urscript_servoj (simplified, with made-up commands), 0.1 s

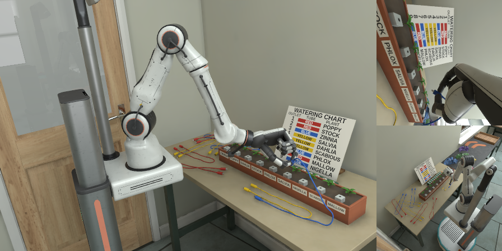R joints 32 23 138 9 -60 -36, 570 -320 973, 36 -72 -60, 93 27 24, 0, tips 27 54 155, 27 81 157, 9 65 89, -14 62 79, -31 60 72. Torso joints 589. Base. Camera -225 -1194 1558, 36 87 -33, 91 -41 -10
servoj([0.5630, 0.3998, 2.4046, 0.1500, -1.0471, -0.6234])
rq_move(255)
set_thumb([0.027, 0.054, 0.155])
set_index([0.027, 0.081, 0.157])
set_middle([0.009, 0.065, 0.089])
set_ring([-0.014, 0.062, 0.079])
set_little([-0.031, 0.060, 0.072])
set_torso([0.589])
set_base([0.000, 0.000, 0.0000])

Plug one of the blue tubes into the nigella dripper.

servoj([0.6724, 0.4432, 2.3180, -0.2632, -0.9881, -0.5599])
set_thumb([0.031, 0.073, 0.146])
set_index([0.030, 0.064, 0.145])
set_middle([0.009, 0.064, 0.089])
set_ring([-0.014, 0.062, 0.078])
set_base([0.000, 0.000, -0.0002])
